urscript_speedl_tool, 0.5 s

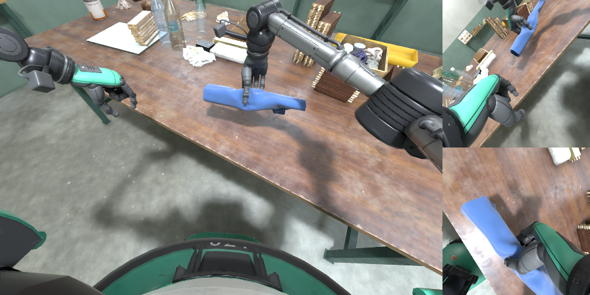R 80 373 437, -5 82 -57, 7 57 82, 28, tips 20 18 125, 19 63 127, 4 58 127, -13 55 122, -28 52 109. L -277 333 352, 0 100 -1, -76 0 -65, 20, tips 15 -22 124, 16 -72 125, 6 -43 74, -10 -41 66, -21 -39 60. Base. Head 4 52. Camera 526, 0 84 55, 100 0 0

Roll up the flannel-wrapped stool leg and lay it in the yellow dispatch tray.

speedl(in_tool([0.000, 0.000, 0.000, 0.00, 0.00, 0.00]), a=5) # right
rq_move(221) # right
set_thumb([0.000, 0.000, 0.000]) # right
set_index([0.000, 0.000, 0.000]) # right
set_middle([0.000, 0.000, 0.000]) # right
set_ring([0.000, 0.000, 0.000]) # right
set_little([0.000, 0.000, 0.000]) # right
speedl(in_tool([0.000, 0.000, 0.000, 0.00, 0.00, 0.00]), a=5) # left
rq_move(201) # left
set_thumb([0.000, 0.000, 0.000]) # left
set_index([0.000, 0.000, 0.000]) # left
set_middle([0.000, 0.000, 0.000]) # left
set_ring([0.000, 0.000, 0.000]) # left
set_little([0.000, 0.000, 0.000]) # left
set_base([0.001, 0.027, 0.032])
set_head([0.00, 0.00])
